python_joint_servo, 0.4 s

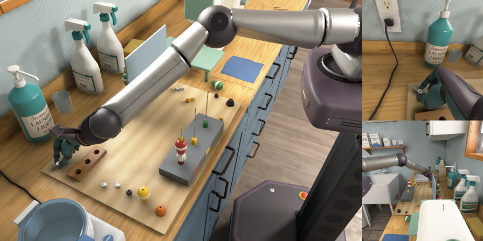R joints -13 88 43 42 75 -43 -51, 787 315 907, 32 38 -87, 77 -64 0, 2, tips 15 33 124, 16 57 126, 7 43 71, -10 40 63, -21 39 57. Torso joints 814. Base. Camera 338 780 1608, 15 -70 -70, -98 -22 0
arm.servo_j([-0.228, 1.534, 0.756, 0.737, 1.309, -0.757, -0.888])
arm.gripper.move(0.002)
arm.move_thumb(0.015, 0.033, 0.124)
arm.move_index(0.016, 0.057, 0.126)
arm.move_middle(0.007, 0.043, 0.071)
arm.move_ring(-0.010, 0.040, 0.063)
arm.move_little(-0.021, 0.039, 0.057)
torso.move(0.814)
base.move(0.000, 0.000, 0.000)

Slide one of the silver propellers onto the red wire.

arm.servo_j([-0.048, 1.282, 0.741, 1.247, 1.139, -0.690, -0.704])
arm.gripper.move(0.000)
arm.move_thumb(0.016, 0.040, 0.122)
arm.move_index(0.017, 0.050, 0.124)
arm.move_middle(0.007, 0.044, 0.066)
arm.move_ring(-0.010, 0.041, 0.059)
arm.move_little(-0.021, 0.040, 0.055)
